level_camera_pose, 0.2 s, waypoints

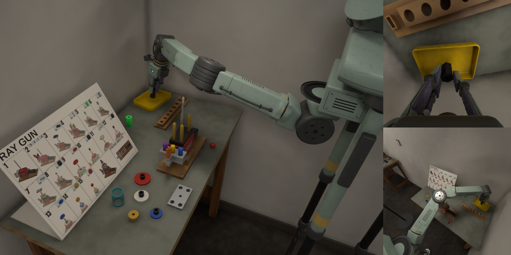R -134 721 1231, -22 96 17, -60 0 -80, 25. Base. Camera 1571, 4 61 79, 100 -6 0
R466680558478596517440500420025 B500500500

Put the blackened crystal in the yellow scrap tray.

R466684558478596517439500421018
